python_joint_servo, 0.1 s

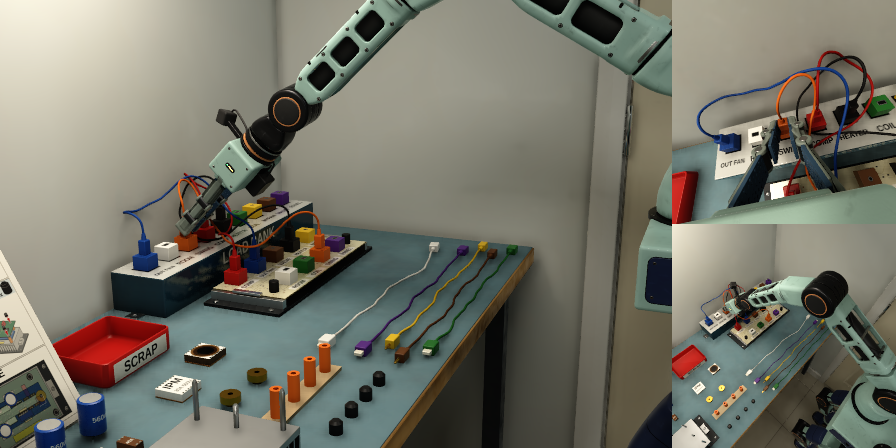R joints -6 52 -4 81 -1 2 6, 811 37 113, 71 0 -71, 1 -100 1, 16. Torso joints 378. Base. Camera 20 1166 479, 41 -87 -27, -91 -42 -1
arm.servo_j([-0.113, 0.914, -0.078, 1.414, -0.026, 0.029, 0.106])
arm.gripper.move(0.016)
torso.move(0.378)
base.move(0.000, 0.000, 0.000)

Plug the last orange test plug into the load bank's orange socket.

arm.servo_j([-0.111, 0.915, -0.077, 1.411, -0.026, 0.031, 0.106])
arm.gripper.move(0.031)
